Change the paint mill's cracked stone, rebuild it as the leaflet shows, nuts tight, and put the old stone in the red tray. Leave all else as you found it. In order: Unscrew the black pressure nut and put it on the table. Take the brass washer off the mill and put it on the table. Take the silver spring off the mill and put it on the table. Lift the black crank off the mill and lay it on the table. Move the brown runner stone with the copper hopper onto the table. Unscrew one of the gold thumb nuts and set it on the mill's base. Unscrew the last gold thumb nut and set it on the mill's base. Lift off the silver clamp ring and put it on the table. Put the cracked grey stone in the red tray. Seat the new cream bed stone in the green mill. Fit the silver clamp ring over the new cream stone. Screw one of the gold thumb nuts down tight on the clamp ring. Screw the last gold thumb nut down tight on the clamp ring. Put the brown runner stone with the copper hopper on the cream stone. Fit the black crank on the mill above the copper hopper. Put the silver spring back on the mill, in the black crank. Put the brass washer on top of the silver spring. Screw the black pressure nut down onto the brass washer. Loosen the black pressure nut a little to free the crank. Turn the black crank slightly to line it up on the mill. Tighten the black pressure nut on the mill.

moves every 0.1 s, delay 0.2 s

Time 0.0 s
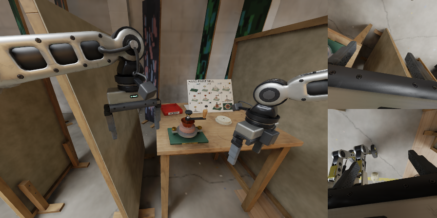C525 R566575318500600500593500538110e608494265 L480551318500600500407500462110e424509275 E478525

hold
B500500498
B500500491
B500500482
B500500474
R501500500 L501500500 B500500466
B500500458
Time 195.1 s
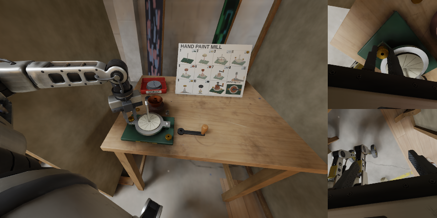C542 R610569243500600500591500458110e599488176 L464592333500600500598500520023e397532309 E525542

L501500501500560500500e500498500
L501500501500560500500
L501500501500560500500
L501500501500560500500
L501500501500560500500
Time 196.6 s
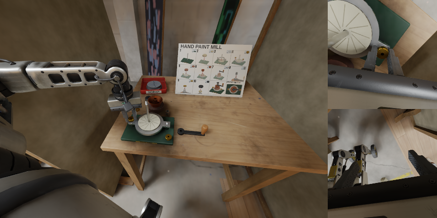C542 R610569243500600500591500458110e599488177 L464592333500600500400500503023e397532309 E525542

L500500500500549500500
L500500500500531500500
L500500500500516500500
hold
hold
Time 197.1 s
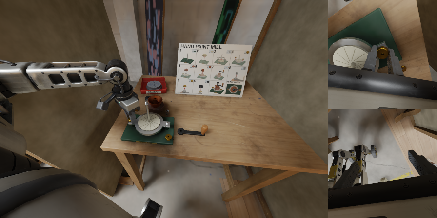C542 R610569243500600500591500458110e599488177 L464592333500600500436500576023e397533309 E525542

hold
L500500500500500500512
hold
hold
hold
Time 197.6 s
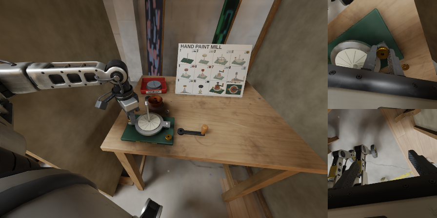C542 R610569243500600500591500458110e599488177 L464592333500600500438500578035e396533309 E525542

L500500500500486500500
L500500500500462500500e502497500
L500500500500446500500
L500499500500442500500
L500500500500441500500
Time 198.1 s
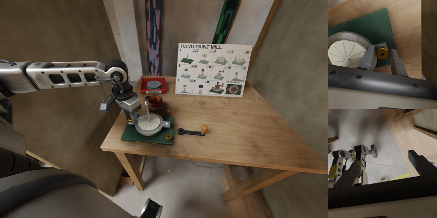C542 R610569243500600500591500458110e599488177 L465592333500600500409500540035e397532309 E525542

L500500500500440500500
L500500500500440500500e501498500
L500500500500440500500
L500500500500440500500
L500500500500440500500
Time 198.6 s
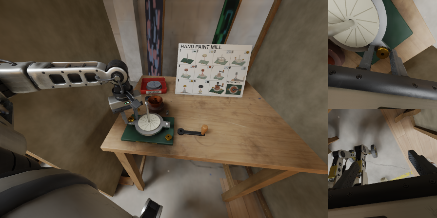C542 R610570243500600500591500458110e599488177 L465593333500600500424500435035e397532309 E525542

L500500500500441500500
L500500500500441500500e500498499
L500500500500440500500
L500500500500440500500
L500500500500440500500
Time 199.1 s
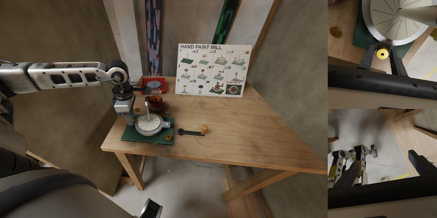C542 R610570243500600500591500458110e600488177 L464593333500600500525500403035e397533309 E525542

L500500500500440500500
Re499500500 L500500500500441500500e500497500
L500500500500441500500
L500499500501440500500
L500500500500440500500
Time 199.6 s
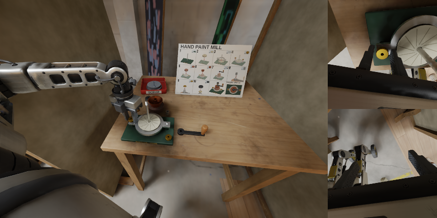C542 R610570243500600500591500458110e599488177 L465592333500600500598500481035e397532309 E525542

L500500500500440500500
L500500500500441500500
Re499500500 L500501500500441500500e501498501
Re501503498 L500500500500440500500
L500500500500450500500
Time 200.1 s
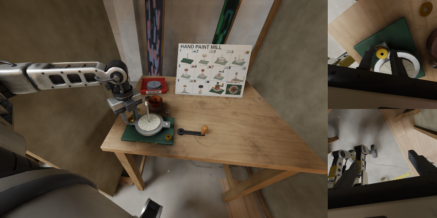C542 R610570243500600500591500458110e599487177 L464592333500600500560499580035e397532308 E525542

L500500500499469500500
L500500500499485500476
L500500500500495500500
hold
hold
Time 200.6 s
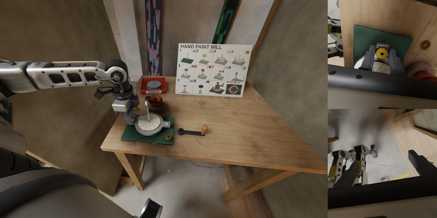C542 R610569243500600500591500458110e600488176 L464592333500600500511500599023e397532309 E525542

L500500501501513500500
L500500501501537500500
L500500501500554500500
L500500501500559500500
L500500501500560500500e500497499
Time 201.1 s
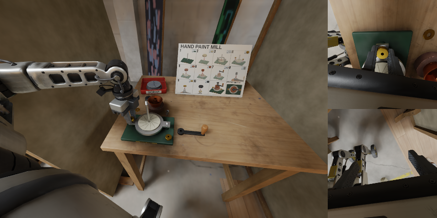C542 R610569243500600500591500458110e600488176 L464592333500600500555500583023e397533309 E525542

L500500501500560500500
L500500501500560499500
L501500501500560499500
L501500501500559500500
L501500501500559499500
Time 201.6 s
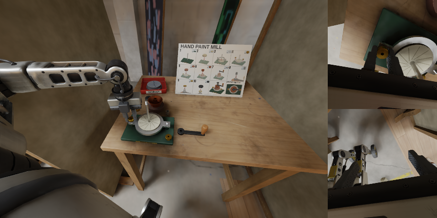C542 R610569243500600500591500458110e600488176 L464592333500600500599500486023e397532309 E525542

L501500501500560499500e500498499
L501500501500560499500
L501500501500560499500
L501500501500560500500
L501500501500560500500
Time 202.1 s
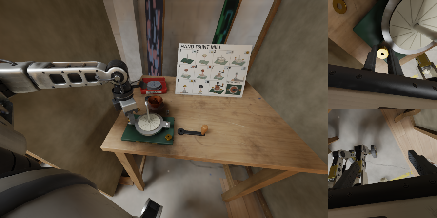C542 R610570243500600500591500458110e600488176 L464593333500600500530500405023e397533309 E525542

L501500501500560500500e501498500
L501500500500560500500
L501500500499559500500
L501500500499559500500
L501500500500560500500
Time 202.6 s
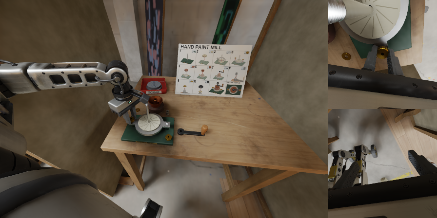C542 R610570243500600500591500458110e600488177 L464593333500600500427500431023e397533309 E525542

Re499500500 L501500500500560500500e501497500
L501500500500560500500
L501500500500560500500
L501500500500560500500
L500500500500549500500
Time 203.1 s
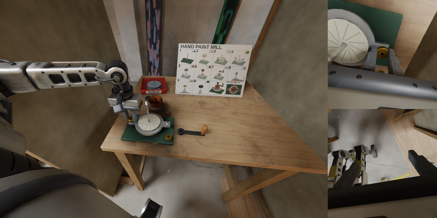C542 R610570243500600500591500458110e600488177 L464593333500600500407500536023e397532309 E525542

L500500500500531500500
L500500500500516500500
hold
hold
hold
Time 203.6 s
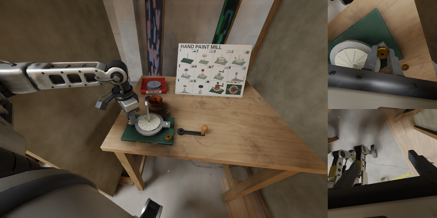C542 R610570243500600500591500458110e600488177 L464593333500600500438500578023e396533309 E525542

L500500500500500500512
hold
hold
hold
L500500500500486500500
L500500500500462500500
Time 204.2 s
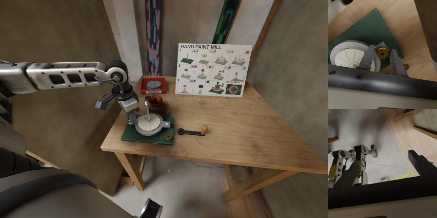C542 R610570243500600500591500458110e600488177 L464593333500600500438500578035e396533309 E525542

Re499500500 L500500500500446500500e501497501
L500500500500442500500
L500500500500441500500
L500500500500440500500
L500500500500440500500
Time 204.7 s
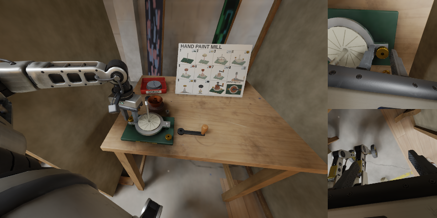C542 R610569243500600500591500458110e599488177 L464592333500600500400500509035e397532309 E525542

L500500500500440500500e501498500
L500500500500440500500
L500500500500441500500
L500500500500441500500
L500500500500440500500
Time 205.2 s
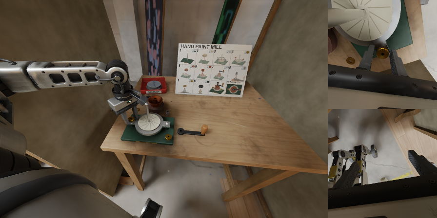C542 R610569243500600500591500458110e599488177 L464592333500600500450500414035e397532309 E525542

L500500500500440500500e500498499
L500500500500440500500
L500500501501440500500
L500500500500440500500
L500500500500441500500
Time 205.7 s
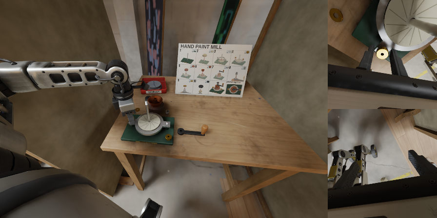C542 R610569243500600500591500458110e599488177 L465592333500600500556500417035e397532309 E525542

L500500500500441500500e500498499
L500500500500440500500
L500500500500440500500
L500500500500441500500
L500500500500441500500
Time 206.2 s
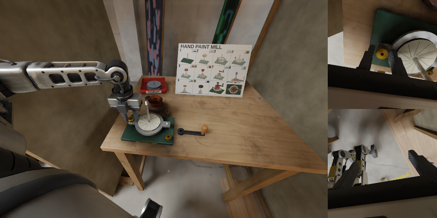C542 R610569243500600500591500458110e599488177 L465592333500600500599500515035e397532309 E525542

L500500500500440500500e501498500
L500500500500440500500
L501500500500451500500
L500500500500469500500
L500500500500485500476
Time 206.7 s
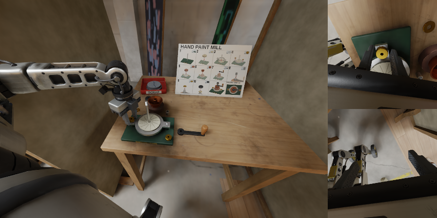C542 R610570243500600500591500458110e600488177 L465593333500600500531499595035e397533309 E525542

L500500500500494500500
hold
hold
L500500501500513500500
L500500501500535500500
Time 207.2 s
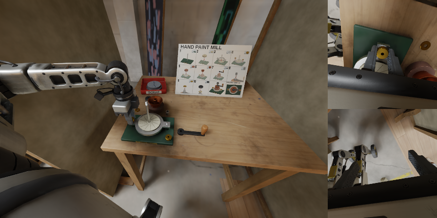C542 R610570243500600500591500458110e600488177 L465593333500600500510500599023e397533309 E525542

L500500501500551500500
Re499500500 L500500501500556500500e501497500
Re500504498 L500500501500556500500
L500500501500556500500
L500500501500556500500
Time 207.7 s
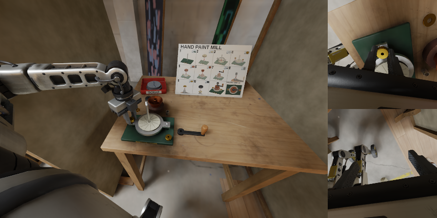C542 R610570243500600500591500458110e599488177 L464593333500600500576500565023e397532309 E525542

L500500501500557500500
L501500501500557500500
L501500501500556500500e501497500
L501500501500556500500
L501500501500556500500
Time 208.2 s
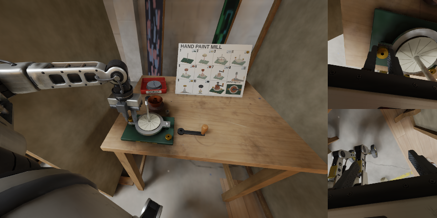C542 R610569243500600500591500458110e600488176 L464592333500600500594500467023e397532309 E525542

L501500501500556500500
L501500501500557500500
L501500501500557500500
L501500501500556500500e501497500
L501500501500556500500
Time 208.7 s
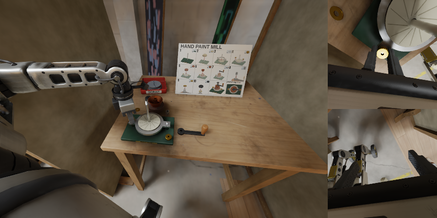C542 R610569243500600500591500458110e600488176 L464592333500600500518500402023e397533309 E525542

L501500500500557500500
L501500500500557500500
L501500500500556500500
L501500500500556500500
L501500500500556500500e501498500
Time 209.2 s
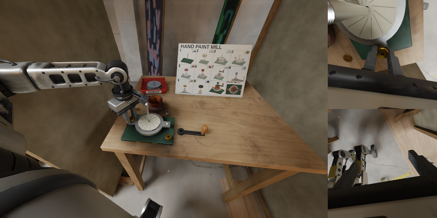C542 R610569243500600500591500458110e600488176 L464593333500600500424500435023e397533309 E525542

L501500500500547500500
L501500500500530500500
L501500500500515500500
L501500500500506500500
hold
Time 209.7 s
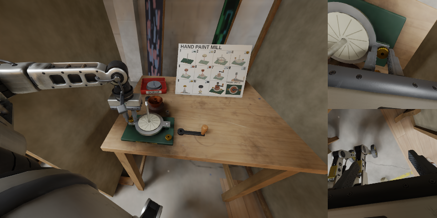C542 R610570243500600500591500458110e600488176 L464593333500600500400500508023e397533309 E525542

hold
L500500500500500500513
hold
hold
hold
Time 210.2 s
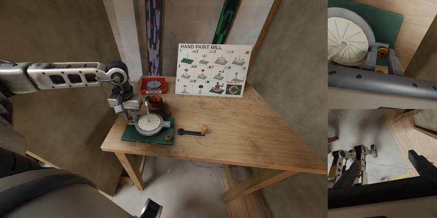C542 R610570243500600500591500458110e600488176 L464593333500600500401500512036e397533309 E525542

L500499500
L500494500
L500487500
L501476500500499500500
L502465500500498500500
L504454499500494500500
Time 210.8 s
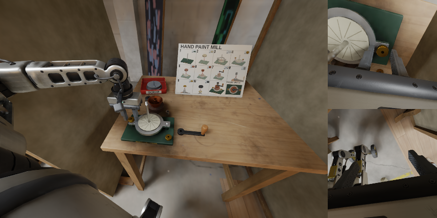C542 R610570243500600500591500458110e600488176 L464589333500600500401500511036e397531309 E525542

L507447497500487500500e509481506
L513448494499476500500
L519454491499465500500
L524469489500457500500
L527485488500453501500
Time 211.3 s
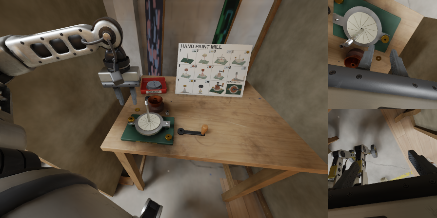C542 R610569243500600500591500458110e600488176 L469562331500600500401500483036e402522313 E525542

L528498488499451500500
L528507489500450500500e521488511
L528515488500451500500e520489510
L528520488500451499500
L527526488500450499500
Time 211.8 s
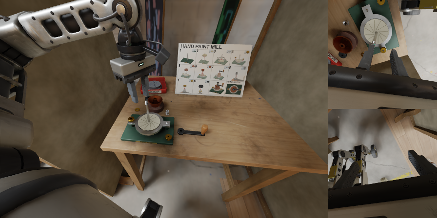C542 R610569243500600500591500458110e600488176 L484559325499600500452500412036e414515319 E525542

L527531488500450500500
L527535488500451500500e527501512
L526538489500454499500e527504511
L521538491500462499500e524507509
L515534493500472499500
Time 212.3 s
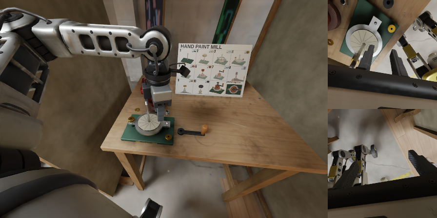C542 R610569243500600500591500458110e600488176 L499575318499600500540500408036e429516326 E525542

L509525496501483500500
L504516498500493500500
L501507500500498499500
L500502500
hold
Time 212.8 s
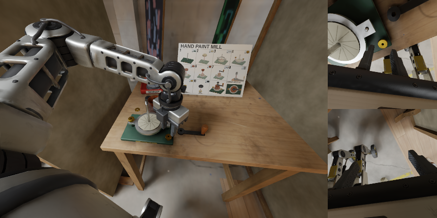C542 R610569243500600500591500458110e599488176 L504589315500600499570500429036e435519328 E525542

hold
L500504500
L500510500500500501500
L500518499
L500522499
